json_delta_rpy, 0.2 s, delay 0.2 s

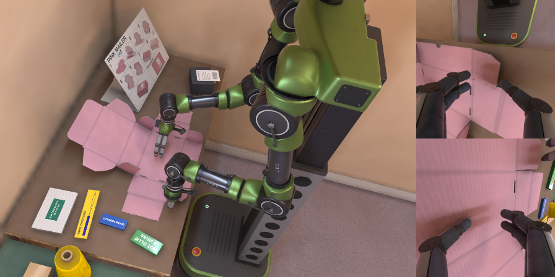R 416 -38 36, 1 56 -83, 1 83 56, 51, tips 0 -34 145, 12 34 147, -12 34 147. L 305 149 52, 0 -41 -91, 0 91 -41, 52, tips 0 35 145, 12 -35 146, -12 -35 146. Base. Camera 213 877 1372, 1 -62 -79, -97 -20 14

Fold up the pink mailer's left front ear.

{"right": {"position": {"x": 0.3, "y": 0.0, "z": -0.2}, "grip": 0.64}, "left": {"position": {"x": 0.2, "y": -17.2, "z": 25.9}, "rotation": {"roll": -2.9, "pitch": 0.0, "yaw": 0.0}, "grip": 0.42}}
